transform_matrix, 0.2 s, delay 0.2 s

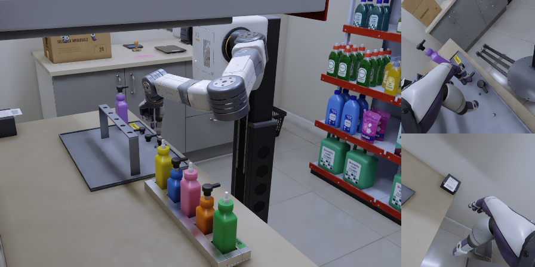R 492 -434 325, 0 0 -100, 100 0 0, 96, tips 15 -12 123, 21 106 124, 4 106 125, -13 107 122, -28 104 102. L 342 69 87, 0 1 -100, 16 99 0, 48, tips 15 -15 125, 24 -78 125, 6 -78 125, -10 -40 66, -21 -39 60. Base. Camera 792 1346 640, -40 -83 -39, -90 43 1
right matrix: 0.000 1.000 -0.001 0.492 1.000 0.000 -0.001 -0.434 -0.001 -0.001 -1.000 0.325; gripper: 0.096; thumb: 0.015 -0.012 0.123; index: 0.021 0.106 0.124; middle: 0.004 0.106 0.125; ring: -0.013 0.107 0.122; little: -0.028 0.104 0.102
left matrix: -0.988 0.155 -0.002 0.342 0.155 0.988 0.005 0.069 0.003 0.005 -1.000 0.087; gripper: 0.048; thumb: 0.015 -0.015 0.125; index: 0.024 -0.078 0.125; middle: 0.006 -0.078 0.125; ring: -0.010 -0.040 0.066; little: -0.021 -0.039 0.060
base: 0.000 0.000 0.000

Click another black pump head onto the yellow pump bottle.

right matrix: 0.000 1.000 -0.001 0.492 1.000 0.000 0.000 -0.434 0.000 -0.001 -1.000 0.325
left matrix: -0.986 0.164 0.000 0.351 0.164 0.986 -0.002 -0.004 0.000 -0.002 -1.000 0.062
